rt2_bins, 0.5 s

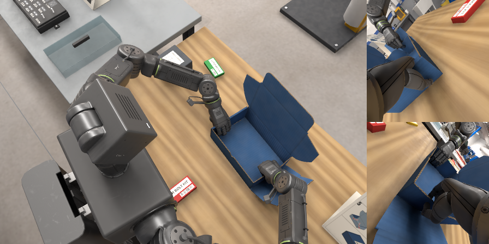R 476 -121 847, 9 -1 -100, 6 100 0, 0, tips 14 31 90, 16 43 91, 6 38 53, -8 35 47, -18 35 43. L 439 136 823, -1 -5 -100, 5 100 -5, 6, tips 14 -40 103, 17 -59 104, 3 -59 104, -10 -57 101, -24 -71 92. Base. Camera 84 -303 2034, 19 40 -90, 86 -51 -4

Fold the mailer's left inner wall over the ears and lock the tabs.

0 128 128 127 128 128 128 255 128 128 128 128 128 128 128 128 128 128 128 128 128 128 128 127 128 124 128 128 128 255 128 126 127 128 128 128 128 132 128 128 129 128 128 128 128 128 128 128
